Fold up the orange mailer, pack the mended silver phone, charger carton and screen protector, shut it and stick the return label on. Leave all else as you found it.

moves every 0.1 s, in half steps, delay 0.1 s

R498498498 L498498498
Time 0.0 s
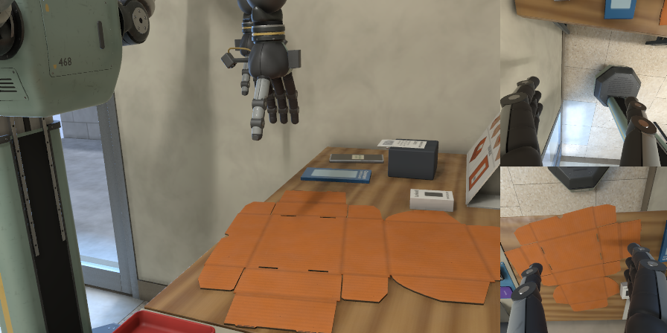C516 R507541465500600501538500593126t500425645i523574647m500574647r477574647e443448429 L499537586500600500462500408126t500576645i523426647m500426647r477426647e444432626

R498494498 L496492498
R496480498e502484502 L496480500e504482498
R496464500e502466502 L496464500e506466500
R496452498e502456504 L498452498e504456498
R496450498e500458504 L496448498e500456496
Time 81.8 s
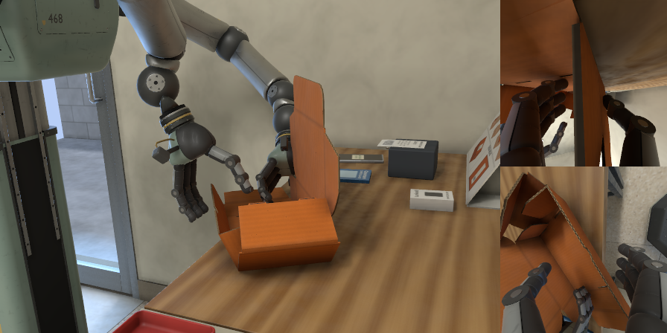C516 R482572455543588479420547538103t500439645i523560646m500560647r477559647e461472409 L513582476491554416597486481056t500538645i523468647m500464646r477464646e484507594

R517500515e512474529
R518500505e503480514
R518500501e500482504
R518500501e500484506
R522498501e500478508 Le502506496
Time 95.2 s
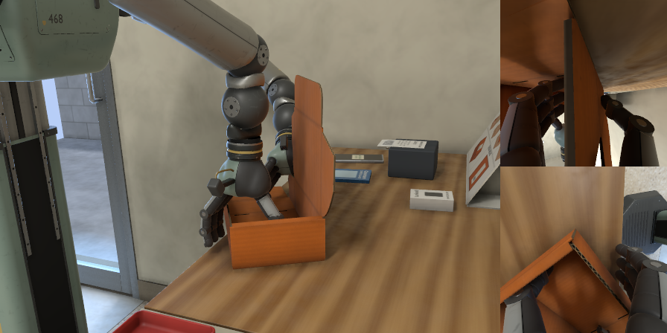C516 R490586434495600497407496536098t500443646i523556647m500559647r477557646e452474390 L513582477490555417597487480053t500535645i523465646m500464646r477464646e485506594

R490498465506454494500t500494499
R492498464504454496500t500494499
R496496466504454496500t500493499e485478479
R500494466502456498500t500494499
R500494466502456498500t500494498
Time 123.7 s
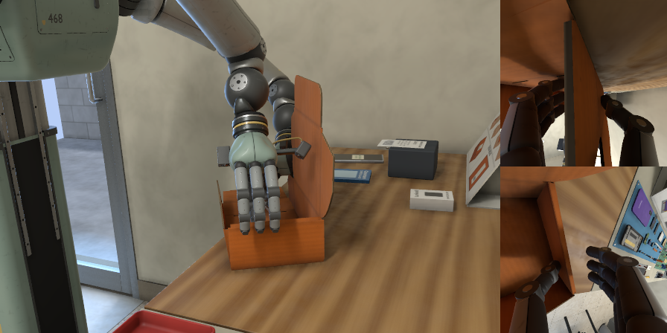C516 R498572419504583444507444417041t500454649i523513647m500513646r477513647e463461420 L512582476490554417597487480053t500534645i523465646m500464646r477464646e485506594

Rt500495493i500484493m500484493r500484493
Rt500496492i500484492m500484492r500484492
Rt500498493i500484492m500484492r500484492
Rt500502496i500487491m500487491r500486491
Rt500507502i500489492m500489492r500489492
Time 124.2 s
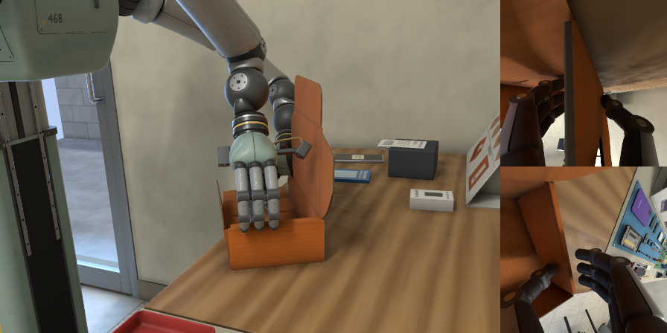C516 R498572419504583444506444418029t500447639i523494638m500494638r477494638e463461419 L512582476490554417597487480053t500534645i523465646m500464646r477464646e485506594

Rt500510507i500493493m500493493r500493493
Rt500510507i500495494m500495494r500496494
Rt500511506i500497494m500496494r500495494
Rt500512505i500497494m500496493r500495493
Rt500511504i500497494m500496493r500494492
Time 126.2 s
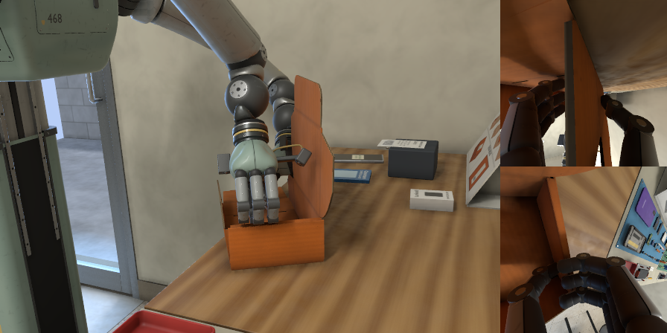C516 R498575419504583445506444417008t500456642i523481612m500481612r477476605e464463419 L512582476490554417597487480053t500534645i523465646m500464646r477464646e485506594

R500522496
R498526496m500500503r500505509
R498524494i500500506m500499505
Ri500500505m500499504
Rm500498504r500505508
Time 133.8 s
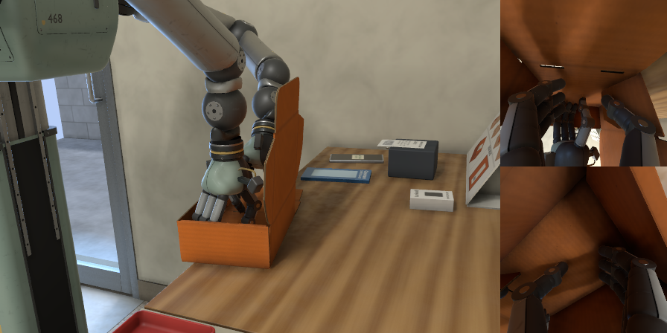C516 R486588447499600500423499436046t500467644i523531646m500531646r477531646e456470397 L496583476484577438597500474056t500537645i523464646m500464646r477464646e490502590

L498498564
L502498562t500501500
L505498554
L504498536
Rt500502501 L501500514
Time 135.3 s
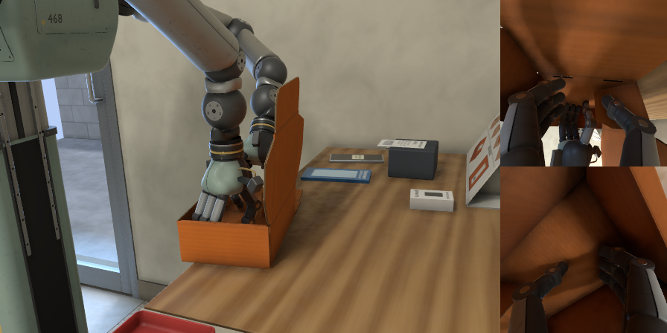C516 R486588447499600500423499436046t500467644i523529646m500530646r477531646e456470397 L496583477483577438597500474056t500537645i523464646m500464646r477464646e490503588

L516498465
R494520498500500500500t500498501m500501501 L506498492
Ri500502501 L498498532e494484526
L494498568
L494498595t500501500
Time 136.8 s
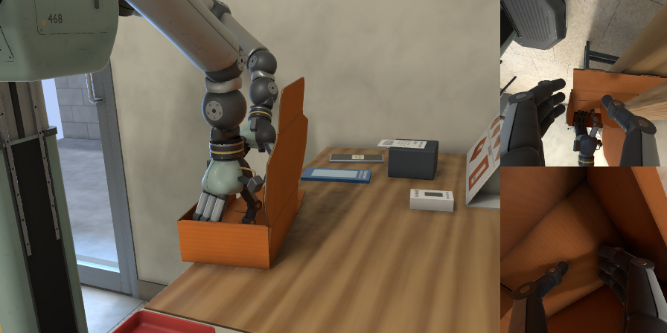C516 R486588447500600499423499437046t500467644i523530646m500530646r477531646e456470397 L492582516484577438597500474056t500538645i523464646m500464646r477464646e471487616

L477502445
L499500446
L522498459e528514472
L546498461
L557498455
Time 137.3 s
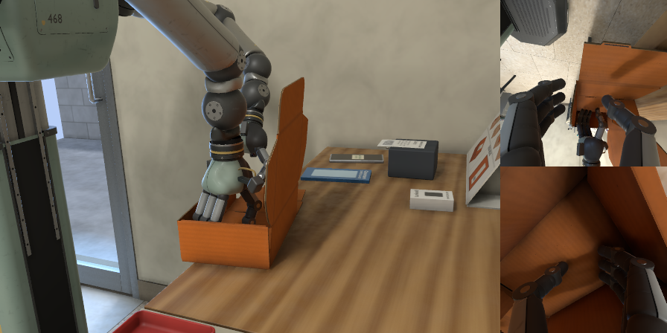C516 R486588447500600499423499437046t500467644i523530646m500530646r477531646e456470397 L491582505483577438597500474056t500538645i523464646m500464646r477464646e478492609

L549500441r500501500
L532500428
L505500418
L483498415r500503500
L460500430
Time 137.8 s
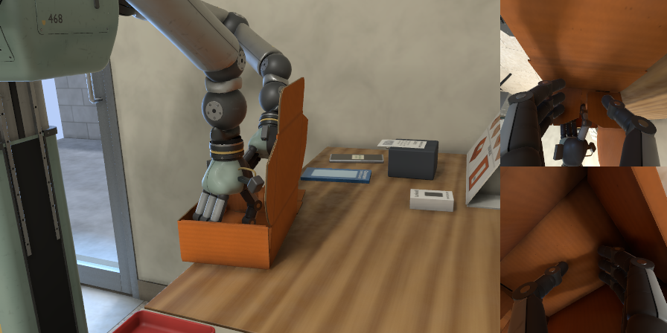C516 R486588447500600499423499437046t500467644i523530646m500530646r477531646e456470397 L500582487483577438596500474057t500538645i523464646m500464646r477463646e487499595

L451500449
L462500472
hold
hold
L500500502r500498500
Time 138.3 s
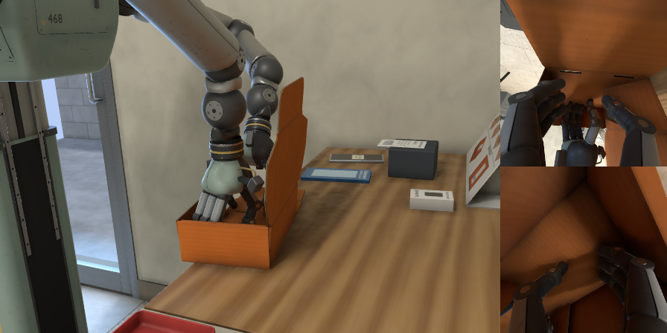C516 R486588447500600499423499437046t500467644i523530646m500530646r477531646e456470397 L493582478483577438597500474056t500538645i523464646m500464646r477466646e488502592

L515502521
L531502546r500497500
L532496570e483466545
L525488587500500498500
L512490595496500492500
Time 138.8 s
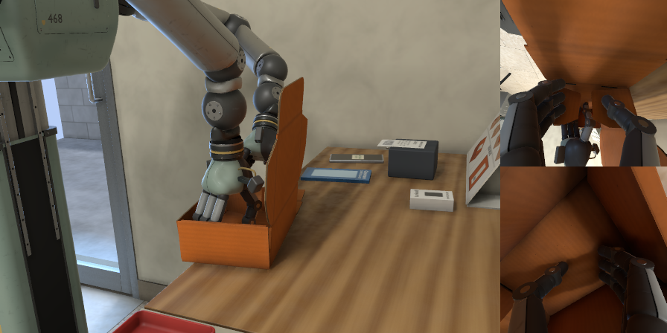C516 R486588447500600499423499437046t500467644i523530646m500530646r477531646e456470397 L499581492484577438597499474057t500538645i523464646m500464646r477464646e484496601

L496496600493500486500
L484504601491502481500r500501500
L476512598488502475500
L470516600486502473500
L470514596486502473500
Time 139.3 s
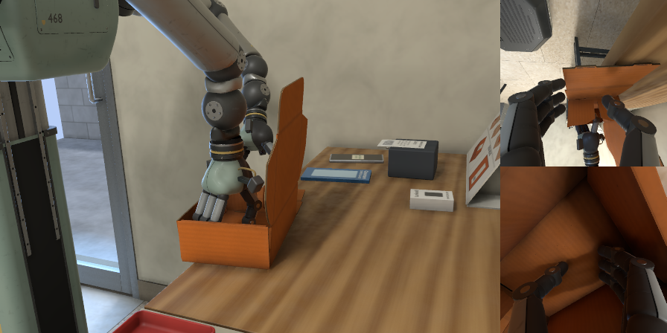C516 R486588447500600499423499437046t500467644i523530646m500530646r477531646e456470397 L494583519498573431594479474057t500538645i523464646m500464646r477464646e466483620

L473512588488500475500
L478510573489500479500
L486506543493500486500
hold
hold
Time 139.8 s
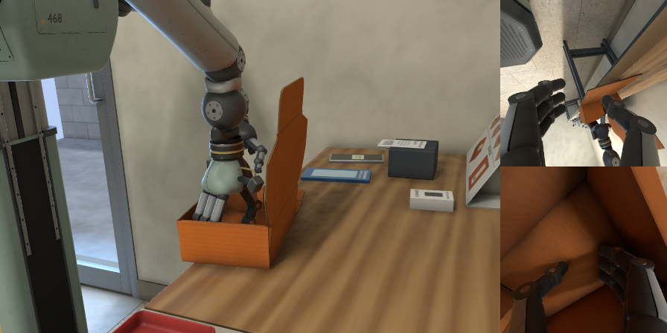C516 R486588447500600499423499437046t500467644i523530646m500530646r477531646e456470397 L490585535509567426589462476057t500538645i523464646m500464646r477464646e457475626

hold
hold
hold
L500502498
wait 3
L500532496498502498500
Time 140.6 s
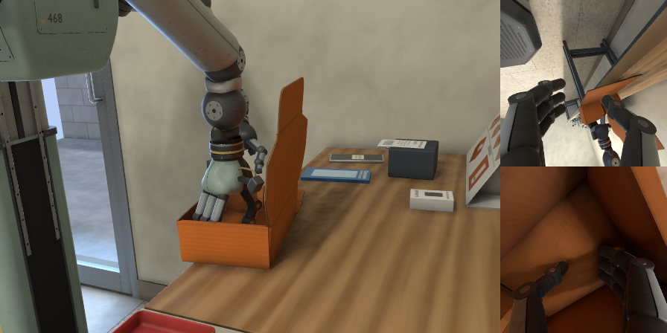C516 R486588447500600499423499437046t500467644i523530646m500530646r477531646e456470397 L490585535509567426589462476057t500538645i523464646m500464646r477464646e457475626

L500562496496502494500
L500566494496502494500
L497550488498502494500
L490530471
L487512455
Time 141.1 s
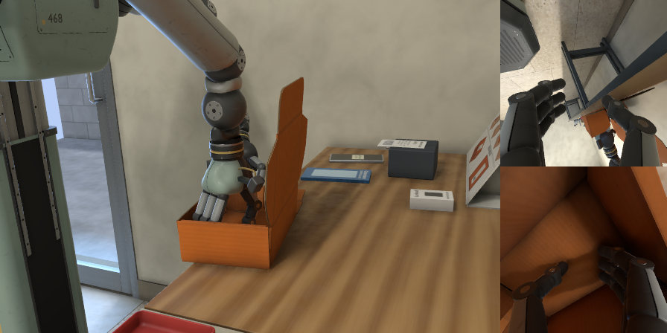C516 R486588447500600499423499437046t500467644i523530646m500530646r477531646e456470397 L490599533510564424587458476057t500538645i523464646m500464646r477464646e462487622

L487496453
L488486459
L492464470
L494438470502500498500
L494424470
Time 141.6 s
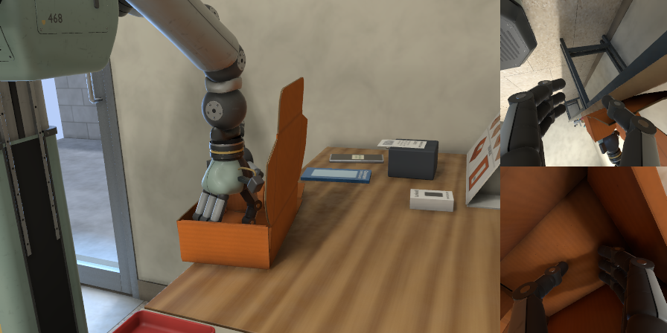C516 R486588447500600499423499437046t500467644i523530646m500530646r477531646e456470397 L487594523510565424587458476057t500538645i523464646m500464646r477464646e462486622

L490418459502500500500
L489422443502500504500
L490430430504502506500
L495440418511510511500
L499452416517518515500e563530454
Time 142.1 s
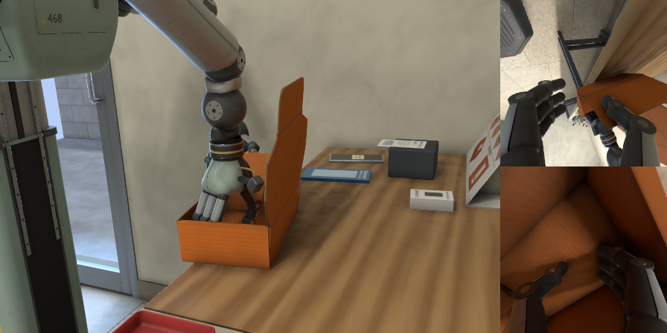C516 R486588447500600499423499437046t500467644i523530646m500530646r477531646e456470397 L485574509508567427588461474056t500538645i523464646m500464646r477464646e464483621

L502468428521528513500e578532437
L503482444525536509500
L504490458524542505500
L504492468524542501500
L502496474526542496500
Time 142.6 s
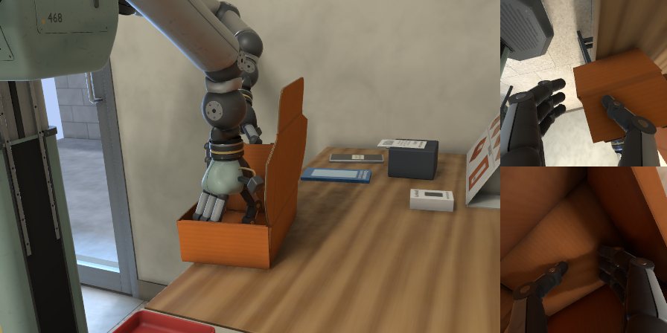C516 R486588447500600499423499437046t500467644i523530646m500530646r477531646e456470397 L485568494483580443578476442056t500537645i523464646m500464646r477464646e485490603

L503498476526542494500
L500502474526544492500
L498506472523544489500
L498512474523542487500t500503501e552482397
L503516478521542485500e546466401
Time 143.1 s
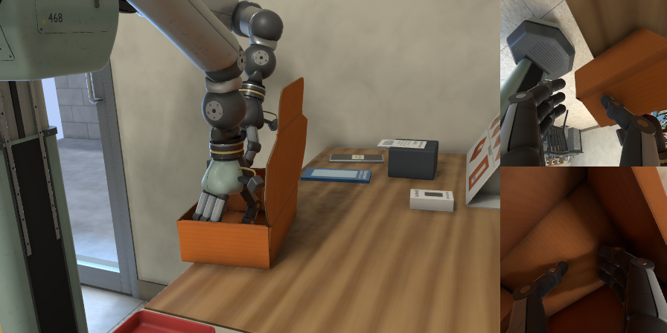C516 R486588447500600499423499437046t500467644i523530646m500530646r477531646e456470397 L486568489474592471548486413054t500535644i523464646m500464646r477464646e500489579

L505522482521542483500t500504501e540456399
L505524486519538483500t500504501e531454408
L504516492511524489500e517470441
L502506498504508496500t500503500
Lt500502500
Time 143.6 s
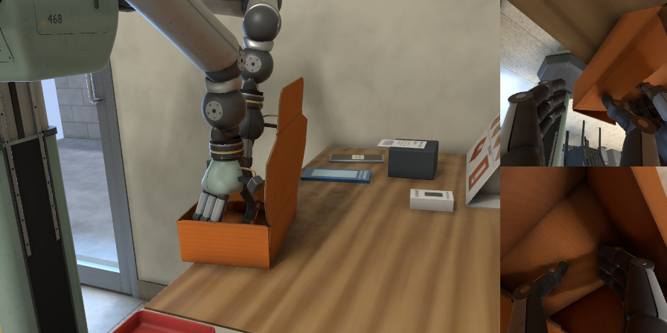C516 R486588447500600500423499437046t500467644i523529646m500530646r477530646e456470398 L488572486481598491519495402058t500539645i523464646m500464646r477464646e507480562

hold
hold
L504512494504512496500t500497500i500503500m500503500r500503500
L506522492507522490500t500495500i500505500m500505500r500505500e507492453
L507526490509526485500e509480441
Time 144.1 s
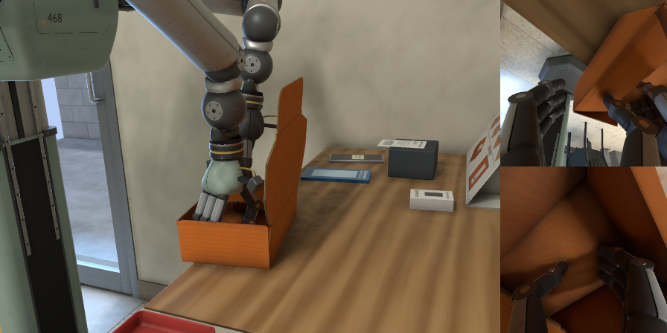C516 R486588447500600499423499437046t500467644i523529646m500530646r477531646e456470397 L488574486483598493512495401057t500539645i523465646m500465646r477465646e507479557

L507528490507528486500t500495500i500505500m500505500r500505500e505488448
L507530490505528486500t500501500i500505500m500505500r500505500e501502454
R494520498 L506534492503526488500i500505500m500505500r500505500e500510462
L506538492501528486500i500505500m500505500r500505500
L506538492499526486500i500505500m500505500r500505500
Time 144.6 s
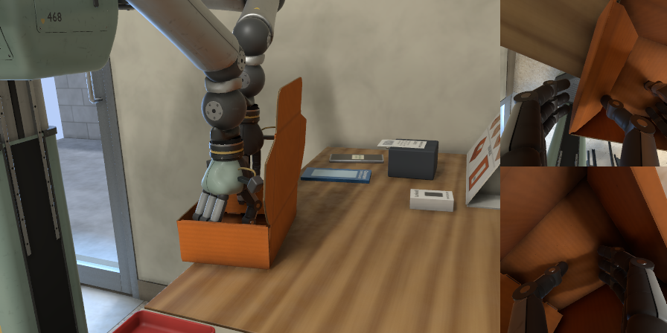C516 R486588447500600499423499437046t500467644i523529646m500530646r477531646e456470397 L491581483495600500487500401048t500537645i523472646m500472647r477473646e508479546

L504524494500516492500i500504500m500505500r500505500
L502510498i500504500m500505500r500505500
Li500504500m500505500r500505500
L500500502i500504500m500505500r500499500
Li500504500m500505500r500499500
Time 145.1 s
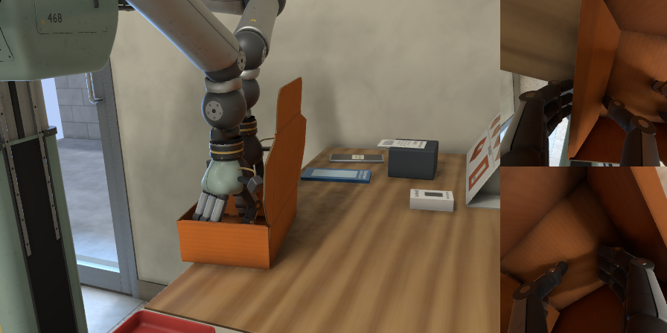C516 R486588447500600499423499437046t500467644i523529646m500530646r477531646e456470397 L492585482500600500477500403042t500538645i523478646m500479647r477478647e508480545

Li500504500m500505500
L500500500i500504500m500500499
Li500501500
L500500500t500487498i500504499m500507498r500506499
Lt500475494i500510496m500513496r500512496
L500500502t500466489i500516494m500518494r500517494
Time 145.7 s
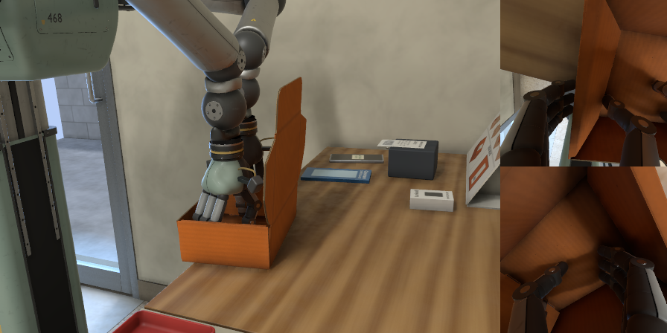C516 R486588447500600500423499437046t500467644i523529646m500530646r477531646e456470397 L492585483500600500477500403032t500532644i523483646m500482646r477481646e508480545

L500500500t500473491i500515494m500517494
L500498500492500500500t500478492i500519493m500521493r500518494
L502498504484500503500
L502498506480500505500i500518494m500520493r500517495
L502496504478502505500t500479492i500516494m500519493r500515495
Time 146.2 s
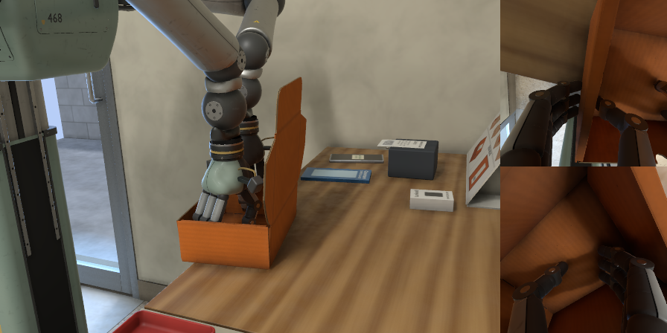C516 R486588447500600499423499437046t500467644i523530646m500530646r477531646e456470397 L492586485498600492478492403008t500518642i523493644m500492644r477491644e507481554

L502496502478502505500t500481492i500515495m500517494r500514496
L502496502482500503500i500514495m500517494r500513496
L500496498502500498500t500481492i500514495
L500496494522500495500t500479490i500514494m500516493r500512495
L498496492534500492500t500478490m500516493r500512495
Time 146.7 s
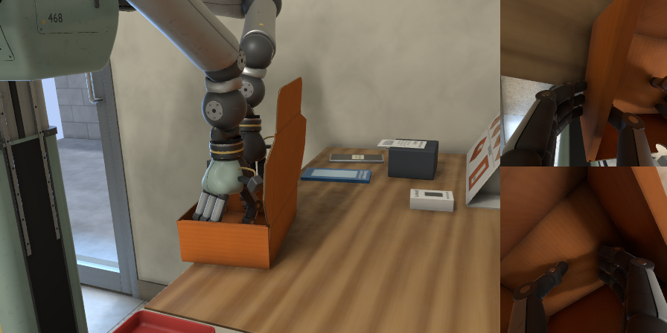C516 R486588447500600499423499437046t500467644i523530646m500530646r477531646e456470397 L493586486497599490477489403004t500518642i523497645m500496645r477495644e507481557

L498496492534500492500
L498498494520500495500
L500498498508500498500i500515493m500517491r500513494
hold
hold
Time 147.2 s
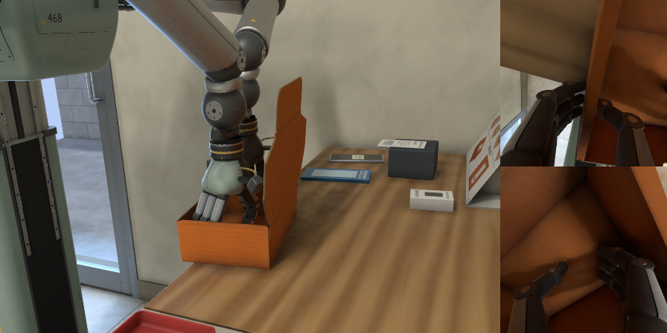C516 R486588447500600499423499437046t500467644i523530646m500530646r477531646e456470397 L493585486501600505477506403003t500517642i523497646m500496646r477494645e508480544

hold
hold
L500500498506500500500e501488476
L500500500514500497500e499482454
L498502500518500495500
L500502500518500495500t500480491i500515492m500518490r500513493e493488442
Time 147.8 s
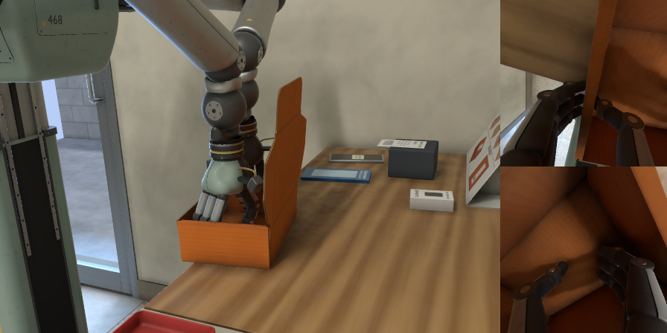C516 R486588447500600500423499437046t500467644i523529646m500530646r477530646e456470397 L493585486504599513477514404003t500516642i523497646m500496646r477494645e508478536

L500502500516500497500
L500502500514500497500
hold
hold
Lt500485494i500512494m500514493r500510495
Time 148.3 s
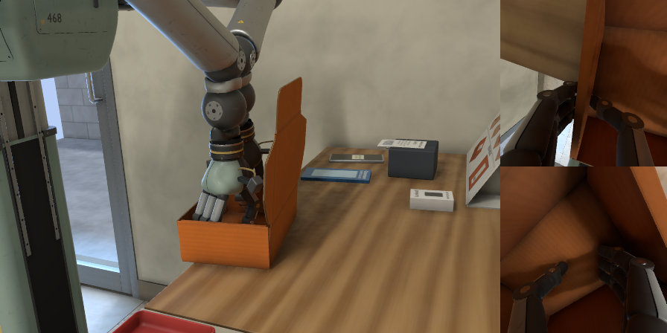C516 R486588447500600500423499437046t500466644i523529646m500530646r477530646e456470398 L493585486506597522477523405003t500516642i523497646m500496646r477494645e506476528

Lt500495498i500504498m500505498r500504498
Lt500501500i500499500m500499500r500499500
hold
Lt500501500i500499500m500499500r500499500
hold
Lt500502501i500497500m500497500r500497500
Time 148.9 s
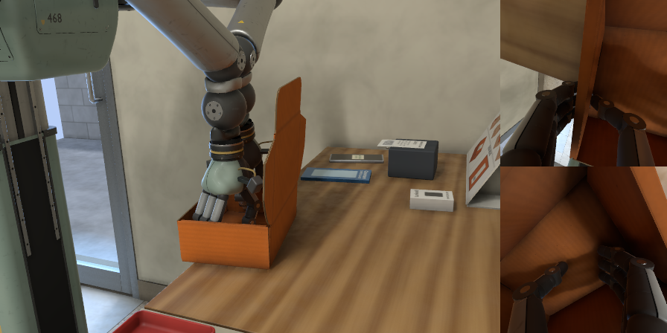C516 R486588447500600500423499437046t500466644i523529646m500530646r477530646e456470397 L493586486506597522477523405007t500519642i523495646m500494647r477492646e506476528

Lt500508501i500491500m500491500r500491500
Lt500514502i500485500m500485500r500485500
Lt500516502i500484501m500485500r500486501
Lt500510502m500489500
Lt500503501i500493500
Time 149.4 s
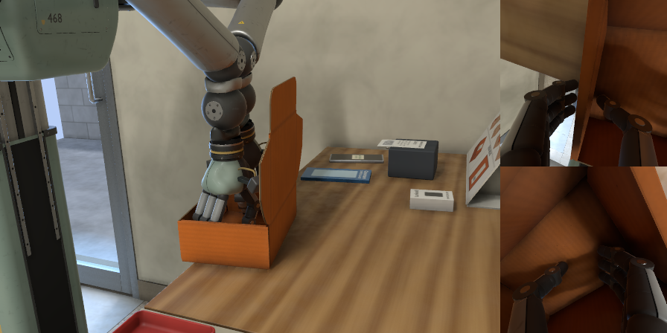C516 R486588447500600500423499437046t500466644i523529646m500530646r477530646e456470397 L493586486506597522477523405036t500533644i523479647m500479646r477478646e506477528

Lt500498500i500497500
Lt500498500
hold
Lt500498500
Lt500498500
Lt500497500
Lt500497500
Lt500497500
Lt500497500
Lt500497500
L500494500498500500500
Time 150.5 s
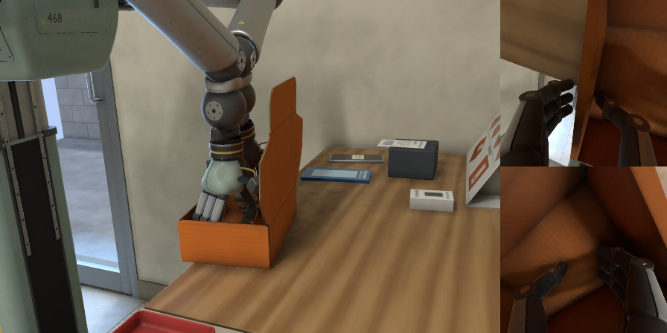C516 R486588447500600500423499437046t500466644i523529646m500530646r477530646e456470397 L493586486506597522477523405033t500527645i523477647m500476646r477476647e506477528

L498468494486500503500e510460525
L498438492474498506500e514432561
L498420496472498508500e511438582
L500420498474498508500
L497442490480498505500
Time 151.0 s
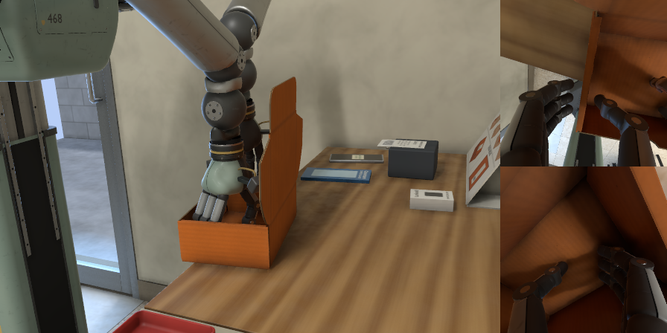C516 R486588447500600499423499437046t500466644i523529646m500530646r477530646e456470397 L492572484502600505478506403032t500525645i523477647m500476646r477476647e508464544

L497464478484496505500
L492486472488496505500
L494500472490498503500e503520510
L495514482e502528502
L498524494
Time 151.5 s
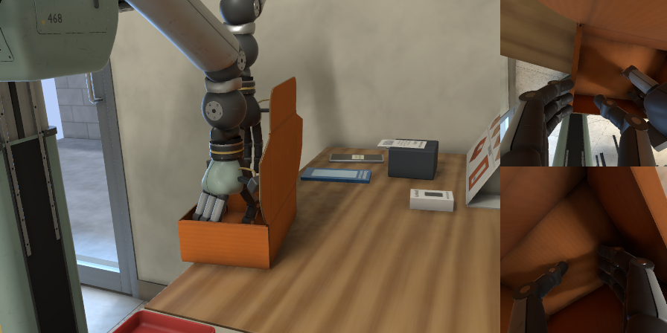C516 R486588447500600500423499437046t500466644i523529646m500530646r477530646e456470397 L491566479499600492480492402032t500525645i523477647m500476646r477476647e508465548

L500528498
L500524498
L500522500i500499501
Lm500498501
L500518500498500502500i500498502
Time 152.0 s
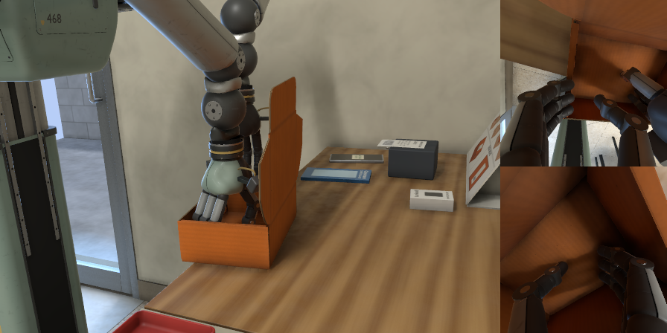C516 R486588447500600499423500437046t500466644i523529646m500530646r477530646e456470397 L491570478500600493480493402030t500525645i523478645m500478646r477478646e509467547

Lm500497502r500497501
R496520498 L502516500i500497503m500496502
R508516496500504500500 L518514497498504502500
R520514493500508500500 L534512492498508502500i500496503m500495502
R531512490500508500500 L544510491498510502500i500495503m500495502r500497501
R537512488500508500500 L548508495498510502500m500494502r500496502
